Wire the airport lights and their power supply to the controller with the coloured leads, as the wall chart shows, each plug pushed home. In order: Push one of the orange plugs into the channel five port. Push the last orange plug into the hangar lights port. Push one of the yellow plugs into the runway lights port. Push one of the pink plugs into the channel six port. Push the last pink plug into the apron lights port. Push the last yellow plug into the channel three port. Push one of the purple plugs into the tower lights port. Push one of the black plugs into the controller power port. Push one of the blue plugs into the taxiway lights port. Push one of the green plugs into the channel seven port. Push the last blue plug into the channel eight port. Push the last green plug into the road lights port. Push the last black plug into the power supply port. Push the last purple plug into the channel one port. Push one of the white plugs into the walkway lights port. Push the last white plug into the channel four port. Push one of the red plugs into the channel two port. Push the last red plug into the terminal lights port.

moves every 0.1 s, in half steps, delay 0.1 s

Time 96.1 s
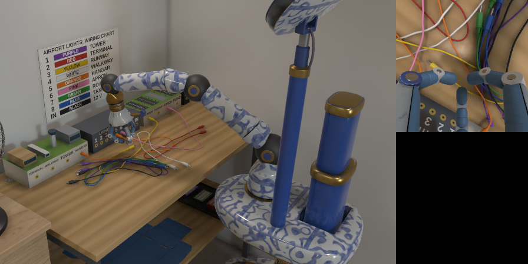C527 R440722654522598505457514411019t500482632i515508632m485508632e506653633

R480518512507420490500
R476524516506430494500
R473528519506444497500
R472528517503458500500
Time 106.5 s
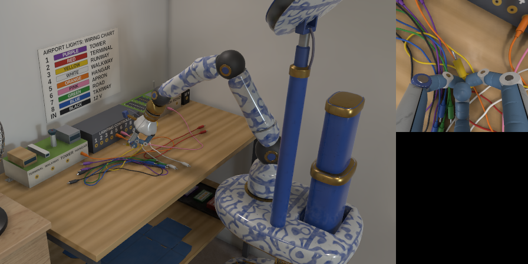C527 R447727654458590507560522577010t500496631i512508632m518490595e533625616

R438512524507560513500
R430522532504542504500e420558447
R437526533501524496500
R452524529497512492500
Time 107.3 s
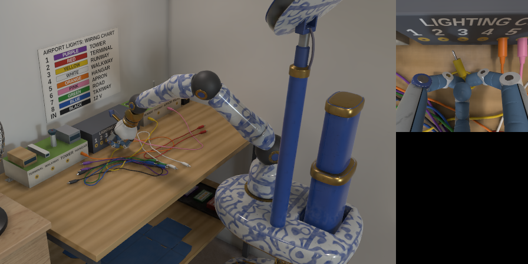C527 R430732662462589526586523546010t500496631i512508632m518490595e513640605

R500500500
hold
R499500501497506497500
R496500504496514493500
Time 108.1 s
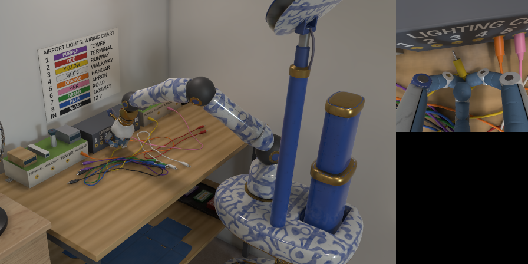C527 R428732663472592526593519532010t500496631i512508632m518490595e509644603

R494500506494514494500
R494500503496512496500
R494500506497508497500
R492500506500500500500
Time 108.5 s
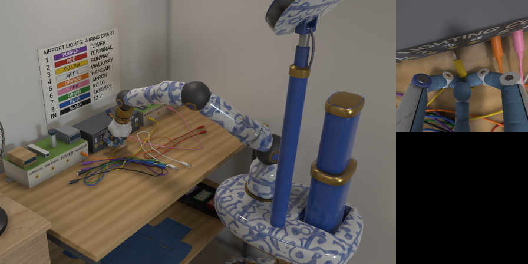C527 R427733664478594525596517522010t500496631i512508632m518490595e505649604

R494498503504488504500
R496496499510478510500
R496492496513474513500
R496492496512472514500
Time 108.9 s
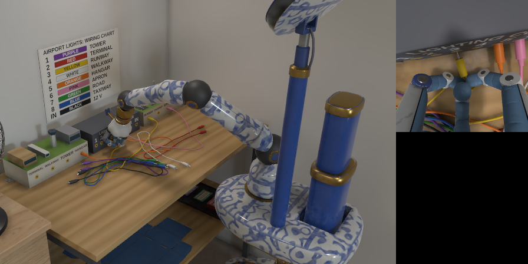C527 R426732665472592526593519532010t500496630i512509632m518490595e506648605

R497494500510472515500
R497498503509474514500
R499498501506484508500i498495498
hold
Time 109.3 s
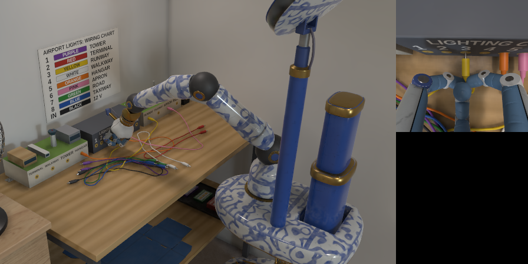C527 R425731665458587526583525550010t500497630i511510632m518490595e511641607

R497498500501498501500t500502498
Ri499496499
hold
hold
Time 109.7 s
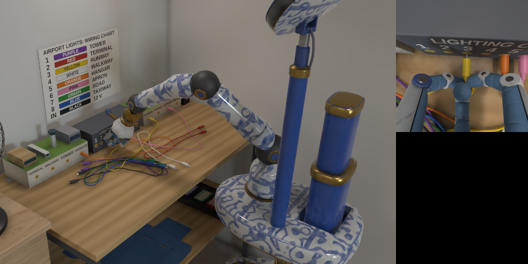C527 R425731664457586526582525551010t500497630i511510632m518490595e512640607

hold
R504500499
R510500496
R514502491
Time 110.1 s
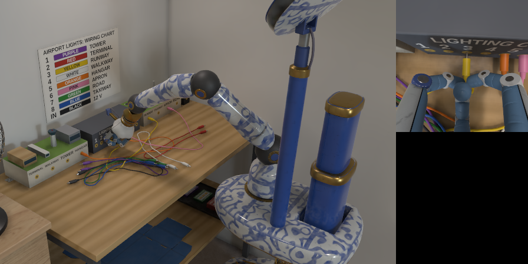C527 R425731664457586526582525551010t500496630i511510632m518490595e513640607

R515500490
R514500491
R510498493
R506500497t500502498
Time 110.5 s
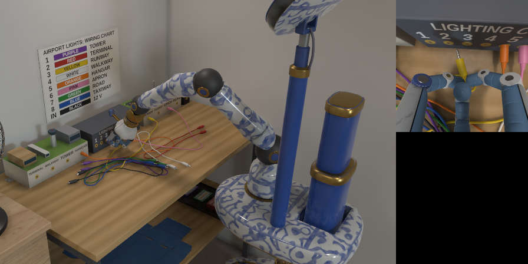C527 R428731662457586526582525551010t500496630i512509632m518490595e515638606

hold
hold
hold
R497502503499508499500
R496506507499516499500
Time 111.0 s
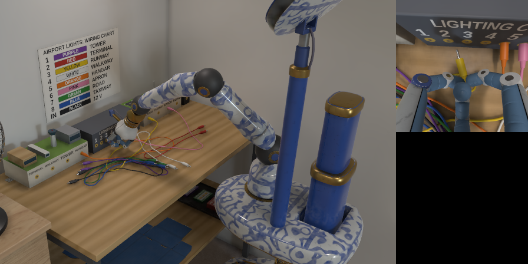C527 R429731662457586526582525551010t500496630i512509632m518490595e515638606

R494508509500518500500
R494506509501518501500
R494504509501516501500
R496502507500514500500
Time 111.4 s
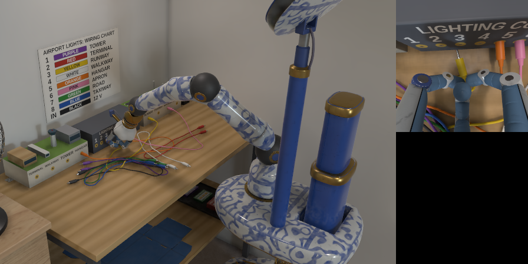C527 R428733664461587531588525541010t500496630i512508632m518490595e512641602

R494502506
R492500506
R492496503501490501500
R493490499501480501500
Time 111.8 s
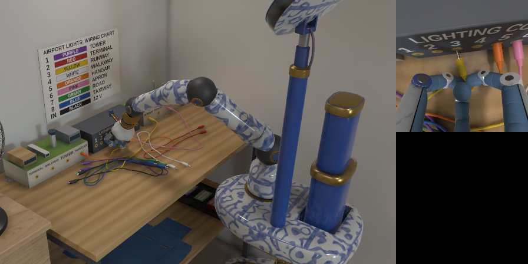C527 R426733665463587533590525536010t500496630i512508632m518490595e509644601

R493488499500476500500
R493492499500476500500
R494496500500484500500
hold
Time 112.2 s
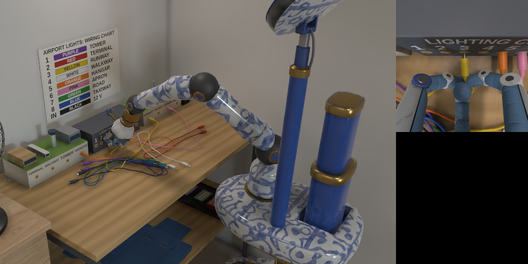C527 R425732665458586528584525549010t500496630i511510632m518490595e512641606

hold
hold
hold
hold
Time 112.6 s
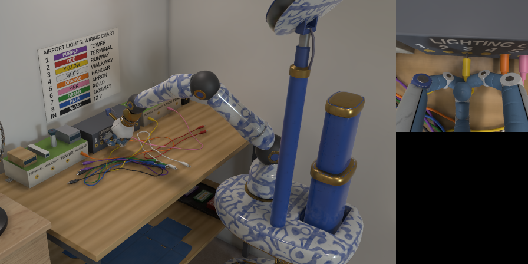C527 R425731664457586526582525551010t500496630i511510632m518490595e512641607

R497500503500498500500t500501499i499496499
R494500506500488500500
R492500509500480500500
R489500509499478501500
R489500506499482501500
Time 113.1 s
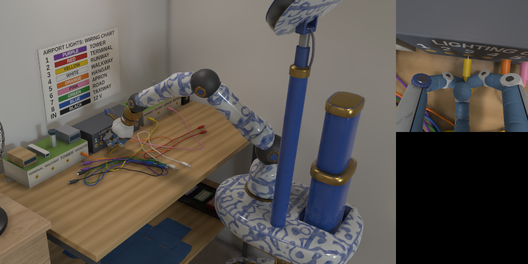C527 R424732665455587522577525558010t500496630i511510631m518490595e513640611

R487500507500488500500
R486500509
R486500509
R485500510
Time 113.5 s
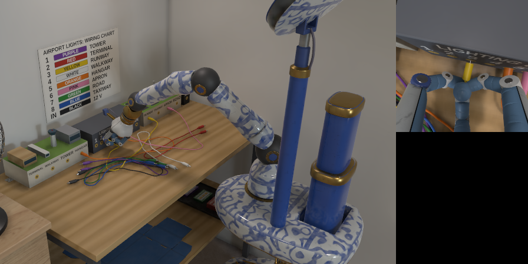C527 R423732666454587519573525563010t500495630i506512629m518490595e513640615

R483500512t500501499i506495503
R482500513i505494502
Ri503496502
Ri503496502
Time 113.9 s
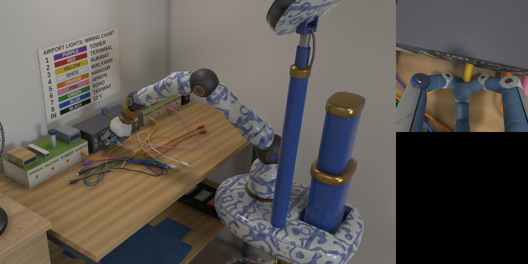C527 R421732666454587519573525563010t500495629i506512628m518490595e511642615

R492500506
R497500503
R501500501
R504500499
R507500496500500500500
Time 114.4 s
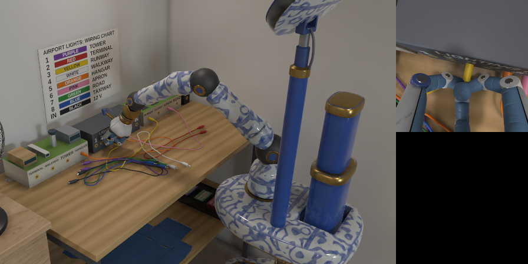C527 R422732667454587519573525563010t500495630i506512628m518490595e512641615

R508500494
Ri500497500
hold
Ri498497498
